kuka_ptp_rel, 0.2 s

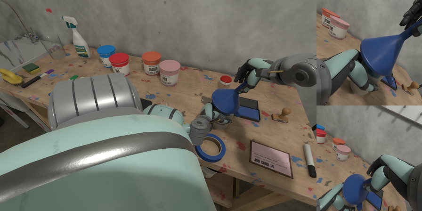R joints 91 -10 -90 75 -109 42 -145, 487 319 230, -1 27 -96, 49 84 23, 32, tips 15 24 124, 21 71 126, 4 70 125, -12 71 122. L joints -5 48 -29 129 -30 -79 154, 488 328 68, 88 -16 -45, -18 -98 0, 66, tips 16 -6 124, 21 -86 125, 4 -87 125, -12 -87 121. Torso joints 479. Camera 81 72 544, 26 63 -73, 92 -40 -1

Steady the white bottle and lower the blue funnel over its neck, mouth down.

R: PTP_REL {A1 -2.70, A2 2.69, A3 1.24, A4 1.35, A5 2.16, A6 -4.38, A7 -5.24}
R: GRIP(29.9)
R: SET_thumb({thumb_x -0.1, thumb_y 1.1, thumb_z 0.0})
R: SET_index({index_x 0.0, index_y -2.1, index_z -1.0})
R: SET_middle({middle_x 0.0, middle_y -2.1, middle_z 0.0})
R: SET_ring({ring_x 0.0, ring_y -2.0, ring_z 0.0})
L: GRIP(50.8)
L: SET_thumb({thumb_x 0.0, thumb_y 1.0, thumb_z 1.0})
L: SET_index({index_x 0.7, index_y -1.3, index_z 0.1})
L: SET_ring({ring_x -0.5, ring_y -2.0, ring_z 0.0})
